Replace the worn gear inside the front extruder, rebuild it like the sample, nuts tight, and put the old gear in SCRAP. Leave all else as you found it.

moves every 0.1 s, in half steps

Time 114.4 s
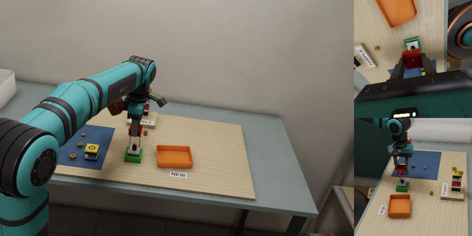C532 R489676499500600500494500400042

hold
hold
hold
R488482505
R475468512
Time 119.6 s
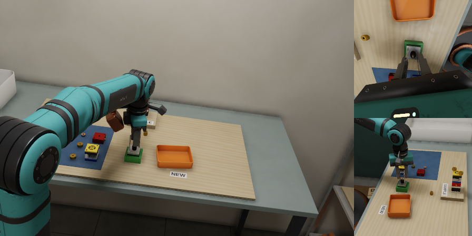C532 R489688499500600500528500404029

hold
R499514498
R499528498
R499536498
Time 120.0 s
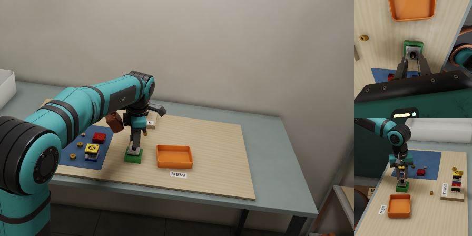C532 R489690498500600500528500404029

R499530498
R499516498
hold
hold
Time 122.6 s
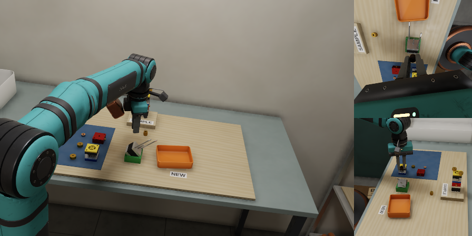C532 R489674498500600500528500404015

R500498500
R498496499
R490484499
R473472498
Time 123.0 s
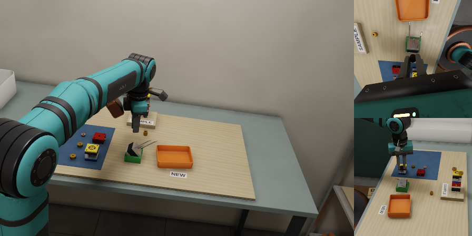C532 R488674499500600500528500404015

R442472500
R412486503
R384508504
R370526504
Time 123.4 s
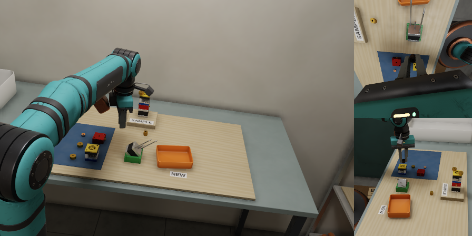C532 R474672499501600500528499404015

R363538504
R363546504
R365552504
R370560504
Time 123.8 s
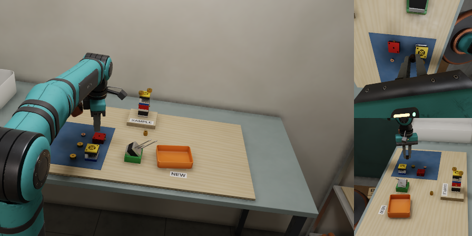C532 R452680500501600500528499404015

R372566502
R378574504
R389580503
R405584503
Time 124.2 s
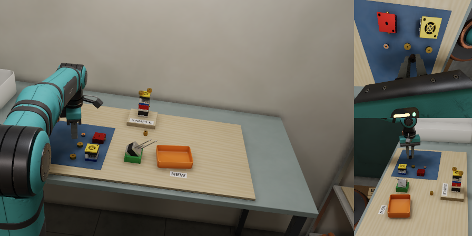C532 R433692501501600500528499404015

R433578501
R461566499
R484546497
R496530499
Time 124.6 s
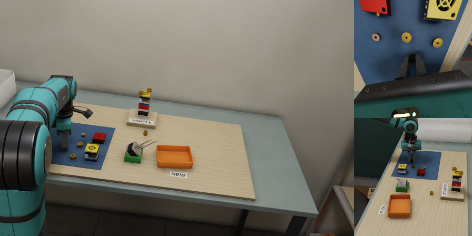C532 R426702501500600500528499404015

R501514498
R501506498502500501514
hold
hold
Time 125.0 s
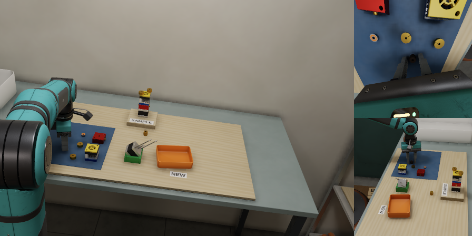C532 R426704501500600500528500404029

hold
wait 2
R501474498
R502448499
R509418496499500502500
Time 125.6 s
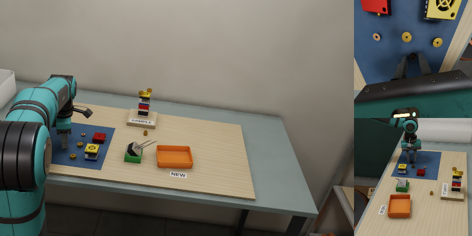C532 R426701501500600500528500404029

R522402496501502504527
R547398497499506510500
R572406496499512516500
R599422497500516523500
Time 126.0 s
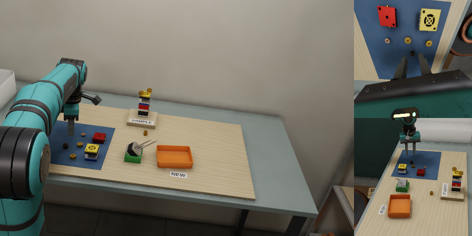C532 R434684501494600500525502403029

R615438495499518529500
R625448495499520531500
R628452496498520530500
R629454495497520530500
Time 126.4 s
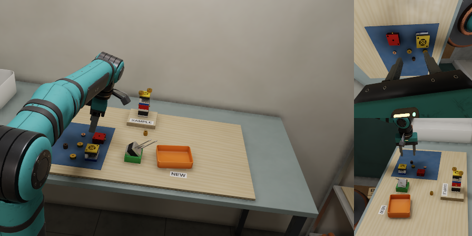C532 R453676501477597501513504401056

R628454495496520530500
R629454495494520530500
R629456495493518530500
R626470495494516530500
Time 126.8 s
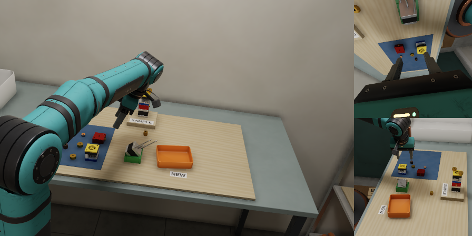C532 R474668500461592501502502400056

R622488494493514528500
R612514493496510526500
R602536491496506524500
R588552489499502524500
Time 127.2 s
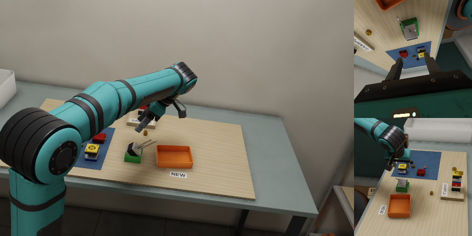C532 R493671499447585502496500400056

R572562491501500520500
R544564492501500516500
R516564495500500510500
R490558496
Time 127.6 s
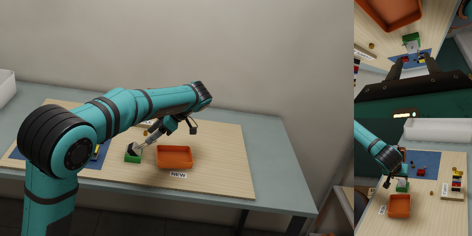C532 R500681498439579502496500400056

R474554499
R466548499
R466542499
R476528499
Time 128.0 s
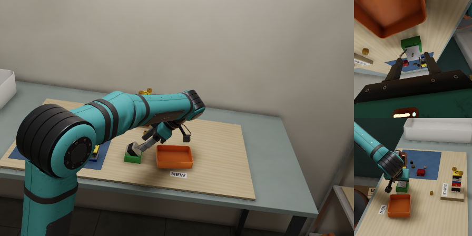C532 R495689498439579502496500400056

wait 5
R498498498
hold
R496498500
hold
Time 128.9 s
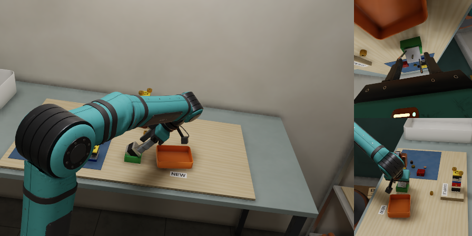C532 R494691498439579502496500400056

hold
R498498498
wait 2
R494504498
R490512498
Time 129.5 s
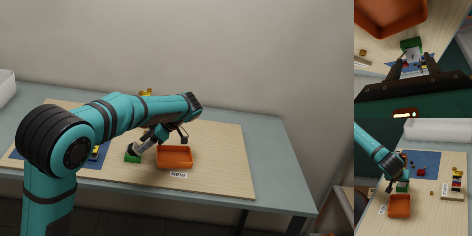C532 R494691498439579502496500400056

R486518499
R484520499
R486516499
R488512498
